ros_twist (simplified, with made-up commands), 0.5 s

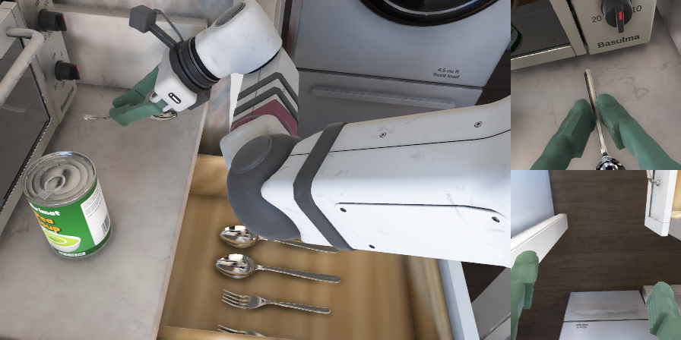R 523 63 1183, 0 0 -100, 0 100 0, 100. L 277 698 972, -27 72 -64, 94 35 0, 5. Camera -114 377 1416, 62 19 -76, 37 -93 7

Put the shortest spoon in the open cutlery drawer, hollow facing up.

right_twist: {linear: {x: 0.000, y: -0.001, z: 0.000}, angular: {x: 0.00, y: 0.00, z: 0.00}}
right_gripper: {position: 0.100}
left_twist: {linear: {x: 0.060, y: -0.228, z: -0.011}, angular: {x: 0.02, y: -0.02, z: -0.17}}
left_gripper: {position: 0.000}
